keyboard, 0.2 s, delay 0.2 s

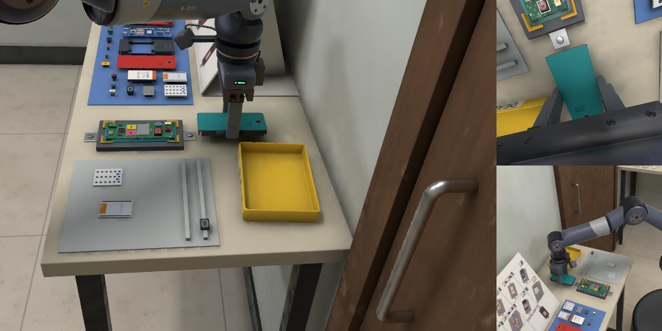R 13 505 737, -1 100 -1, -13 1 99, 51. Base. Camera 531, 5 63 77, 100 -8 0

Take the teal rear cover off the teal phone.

> f2 w1 x10
